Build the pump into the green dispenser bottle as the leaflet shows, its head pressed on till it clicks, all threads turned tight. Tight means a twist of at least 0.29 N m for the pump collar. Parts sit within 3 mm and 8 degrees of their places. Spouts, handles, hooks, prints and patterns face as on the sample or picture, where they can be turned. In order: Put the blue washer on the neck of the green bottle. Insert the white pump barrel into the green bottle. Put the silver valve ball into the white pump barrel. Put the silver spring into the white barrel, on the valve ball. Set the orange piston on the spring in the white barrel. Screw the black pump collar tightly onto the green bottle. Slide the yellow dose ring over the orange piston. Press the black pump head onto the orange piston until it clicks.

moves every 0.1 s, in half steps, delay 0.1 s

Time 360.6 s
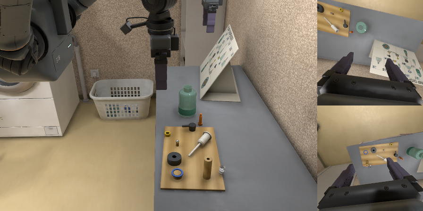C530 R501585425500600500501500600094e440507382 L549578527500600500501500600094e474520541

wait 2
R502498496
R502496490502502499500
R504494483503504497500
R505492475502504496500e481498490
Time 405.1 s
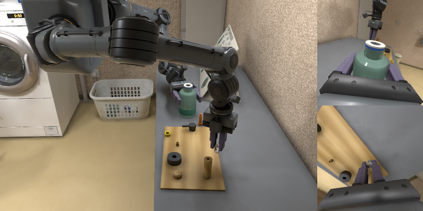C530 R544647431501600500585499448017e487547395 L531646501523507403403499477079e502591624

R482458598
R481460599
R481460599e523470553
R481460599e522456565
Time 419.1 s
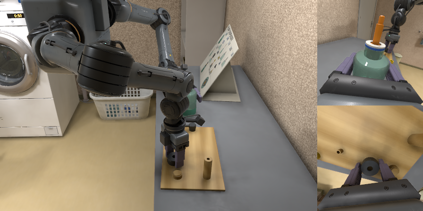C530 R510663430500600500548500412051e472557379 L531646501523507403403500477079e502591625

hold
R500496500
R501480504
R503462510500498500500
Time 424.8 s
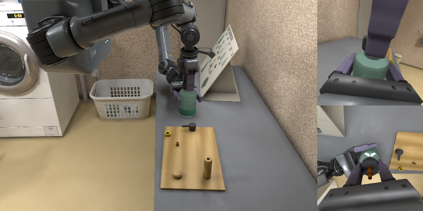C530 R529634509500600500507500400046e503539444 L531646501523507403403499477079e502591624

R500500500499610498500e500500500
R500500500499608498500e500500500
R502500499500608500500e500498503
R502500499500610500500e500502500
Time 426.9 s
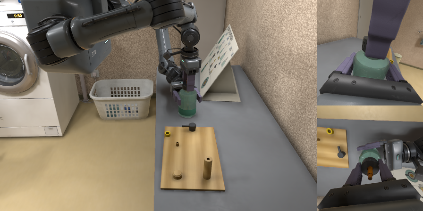C530 R529634509499600500480500598054e504541444 L531646501523507403403500477079e502591624

hold
R500500500500492500500
R500500500500454500500
R500500500500414500500e492474506
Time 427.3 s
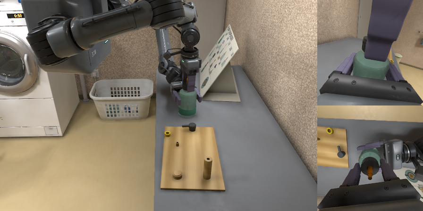C530 R529634509500600500478500597057e504541444 L531646501523507403403500477079e502591624

R500502500500396500500
R500500500500394500500e489468512
R500500500500392500500
R502500499500392500500
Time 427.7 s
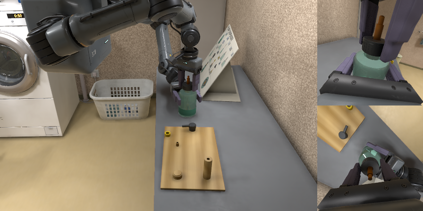C530 R529634509500600500424500565057e502535446 L531646501523507403403500477079e502591624

R500500500500394500500e486468514
R500500500500394500500
R500500500500394500500
R500500500501392502500e484468518
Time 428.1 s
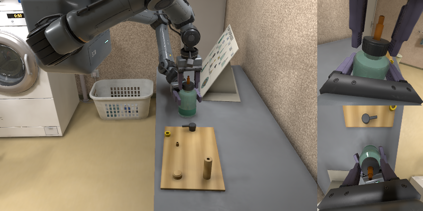C530 R529634509500600499401500489057e499528450 L531646501523507403403500477079e502591624

R500500500500392500500
R500498500500394500500e487480513
R498500501500394500500
R500500500500394500500e497496500
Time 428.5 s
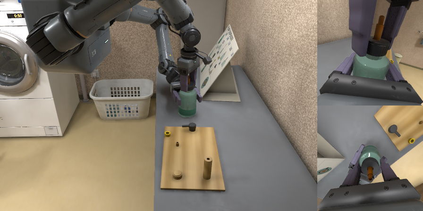C530 R529634509500600500450500413057e496523454 L531646501523507403403500477079e502591624

R500498500500394500500e504504492
R500500500501392502500
R500500500500392500500e500498500
R501500502500394500500e505506493
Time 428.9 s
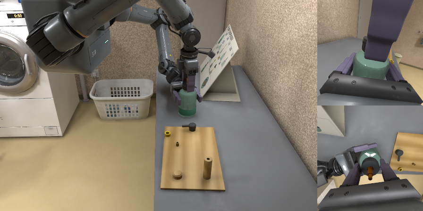C530 R529634509500600500519500402057e495521455 L531646501523507403403500477079e502591624

R500500500500394500500e502502496
R500500500500392500500e499498498
R502500499500392500500e499498498
R500500500500394500500e498498501
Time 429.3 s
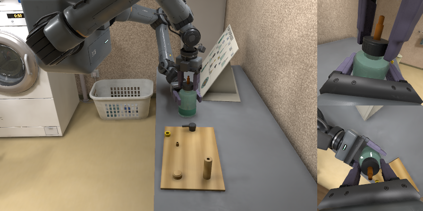C530 R529634509500600500590500457057e496522454 L531646501523507403403500477079e502591624

R500500500500394500500e500500500
R500500500500394500500e503504497
R500500500500392500500e500500500
R500500500500392500500e498498504
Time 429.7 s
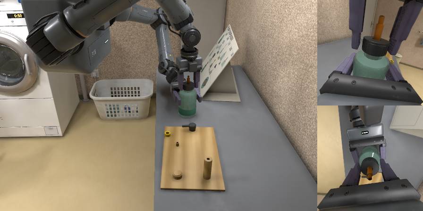C530 R529634509500600500596500527057e496522454 L531646501523507403403500477079e502591624

R500500500500392500500
R500500500500400500500
R500500500498440501500
hold
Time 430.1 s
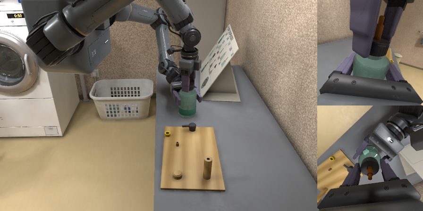C530 R529634509500600500537500593057e494519456 L531646501523507403403500477079e502591624

R500500500500498500500
hold
R500500500500500500480
hold
hold
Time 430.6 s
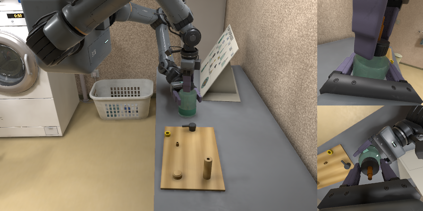C530 R529634509500600500529500596057e493519457 L531646501523507403403500477079e502591624

hold
hold
hold
R500500500500508500500
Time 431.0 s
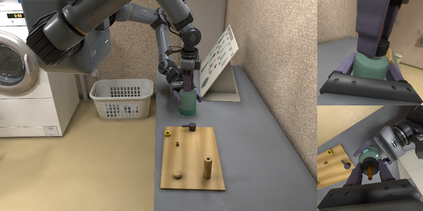C530 R529634509500600500529500596046e493519457 L531646501523507403403500477079e502591624

R500500500500548500500
R500500500500590500500
R500500500502608499500
R500500500502612499500
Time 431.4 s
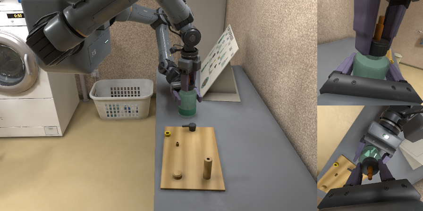C530 R529634509500600500569500572046e495521455 L530646501523506403403500477079e502591624

R501500502500612500500
R501500502500612500500
R501500502502612499500
R500500500502612499500
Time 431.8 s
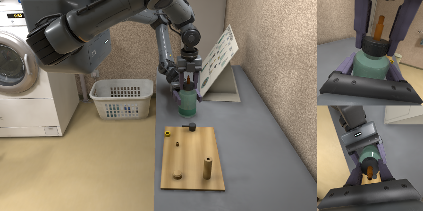C530 R529634509500600500600500494046e499529450 L531646501523506403403500477079e502591624

R501500502500610500500
R501500502500612500500e510526490
R501500502500612497500
R502500499500612497500
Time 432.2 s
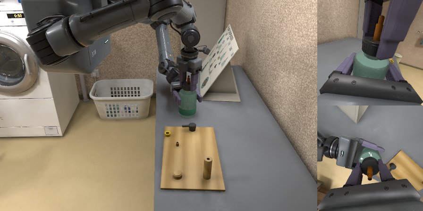C530 R529634509500600500561500421046e502536446 L531646501523507403403500477079e502591624

R502500499500612500500e506520492
R503500500500612500500e502506499
R503500500499612498500e500500503
R500500500499612498500e500500500
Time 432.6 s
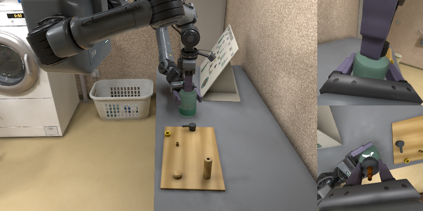C530 R529634509499600500479500402046e504540444 L531646501523507403403499477079e502591624

R502500499499612498500e498494501
R502500499499610498500e500498503
R502500499500610500500e500500503
R502500499500612500500e501502502
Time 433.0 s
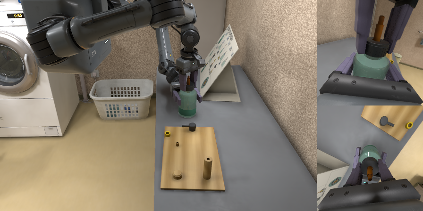C530 R529635509500600500412500452046e504540444 L531646501523507403403499477079e502591624

R502500499500612500500e499496506
R500500500500612500500
R500500500498612501500e500500503
R500500500498612501500e498494504
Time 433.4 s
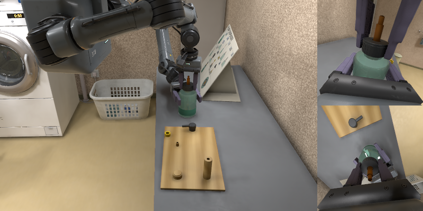C530 R529635509500600500406500535046e504541444 L530646501523507403403500477079e502591624

R500500500500612500500e498496501
R500500500500604500500
R500500500500564500500
R500500500500522500500
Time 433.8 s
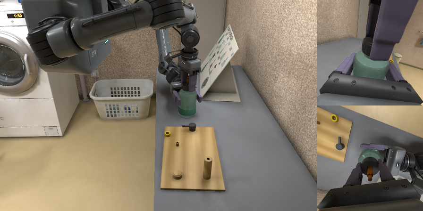C530 R529635509500600500459500591046e504541444 L530646501523507403403499477079e502591624

hold
hold
R500500500500500500511
hold
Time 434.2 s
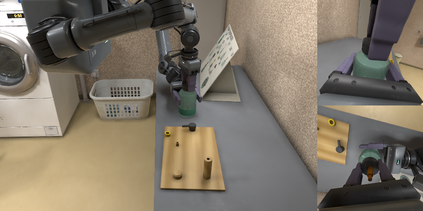C530 R529635509500600500463500593046e504542444 L531646501523507403403500477079e502591624

hold
hold
hold
hold
R500500500500474500500e497488503
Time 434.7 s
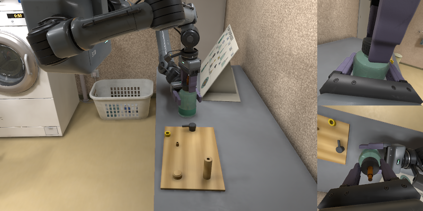C530 R529635509500600500463500593057e504542444 L531646501523507403403500477079e502591624

R500500500500428500500
R500498500500398500500
R500500500500390500500e490468513
R500500500500390500500
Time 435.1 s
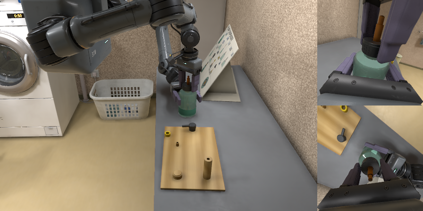C530 R529635509500600500432500573057e503539445 L531646501523507403403500477079e502591624

R500498500500388500500
R500498500500388500500e486466517
R500500500500390500500
R500500500500390500500
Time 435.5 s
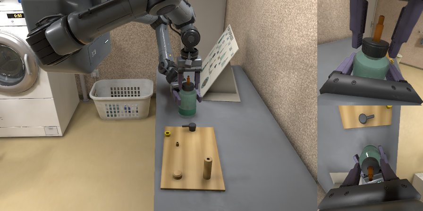C530 R529635509500600500401500485057e500531448 L531646501523507403403500477079e502591624

R500500500500388500500e484466521
R500500500500388500500
R500500500500390500500
R500500500500390500500e491486508
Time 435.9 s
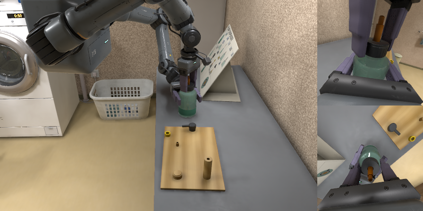C530 R529635509500600500446500416057e497524453 L531646501523507403403500477079e502591624

R500500500500388500500e499500498
R500500500500388500500e501502494
R502498499500390500500e499496498
R502498499500388500500e499496498
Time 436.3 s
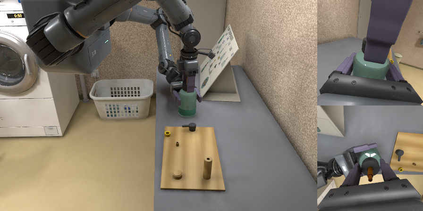C530 R529635509500600500529500404057e496523454 L531646501523507403403500477079e502591624

R500500500500388500500e500500497
R498502501500390500500e500500500
R500500500500388500500e500500500
R500500500500388500500e502502496
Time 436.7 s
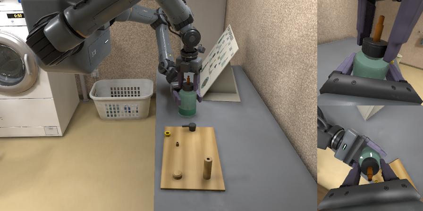C530 R529635509500600500591500459057e496522454 L531646501523507403403500477079e502591624

R500500500501388502500e502504496
R500500500500388500500e500500500
R500500500500390500500e500498503
R500500500500388500500
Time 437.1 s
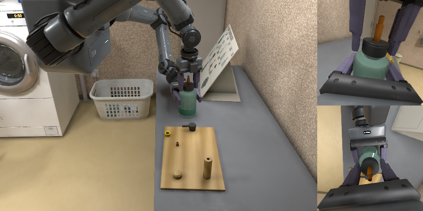C530 R529635509500600500590500543057e496523454 L531646501523507403403500477079e502591624

R500500500500388500500
R500500500500414500500
R500500500500460500500
hold
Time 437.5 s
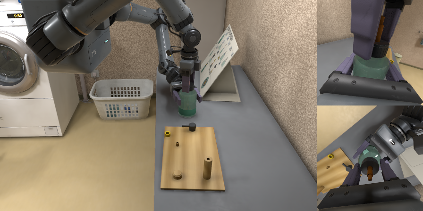C530 R529635509500600500534500594057e493519457 L531646501523507403403500477079e502591624

hold
R500500500500500500480
hold
hold
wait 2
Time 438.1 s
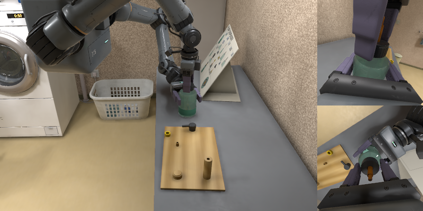C530 R529635509500600500530500596050e493519458 L531646501523507403403500477079e502591624

hold
R500500500500508500500
R500500500500542500500
R500500500500580500500
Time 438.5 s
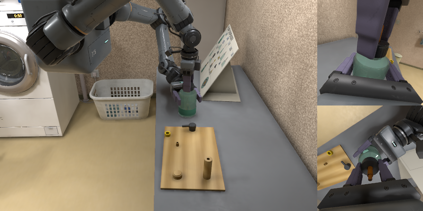C530 R529635509500600500532500595046e493519458 L531646501523507403403500477079e502591624

R500500500500598500500
R500500500500600500500
R500500500500598500500
R501500502500600500500
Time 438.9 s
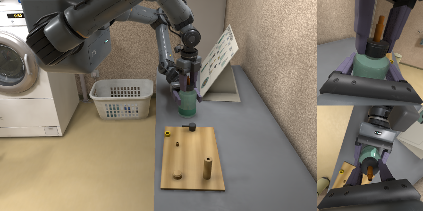C530 R529635509500600500579500561046e497524453 L530646501523507403403500477079e502591624

R501500502500600500500
R500500500500600500500
R500500500502600499500
R501500502502600499500
